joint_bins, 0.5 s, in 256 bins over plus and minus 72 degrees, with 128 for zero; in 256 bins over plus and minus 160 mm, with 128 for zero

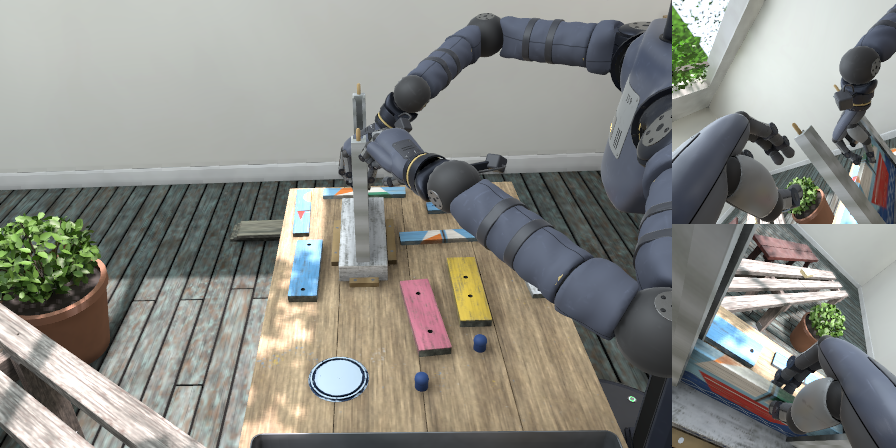R joints 90 25 -97 95 53 -66 70, 604 -29 148, 2 0 -100, 98 18 2, 8, tips 14 34 125, 24 56 127, 6 57 125, -10 43 56, -22 42 51. L joints 35 74 -32 124 98 -19 -16, 512 184 302, 48 -52 -71, -48 52 -71, 30, tips 15 -24 124, 24 -69 126, 6 -70 125, -10 -40 67, -22 -39 60. Torso joints 685. Base. Camera 328 1102 779, 24 -81 -53, -97 -25 -5

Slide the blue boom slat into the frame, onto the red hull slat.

133 134 132 137 136 128 118 93 128 112 128 128 144 128 128 143 129 128 126 131 128 127 131 128 128 128 128 127 128 129 82 128 128 128 128 128 128 128 128 128 128 128 128 128 128 128 128 128 128 128
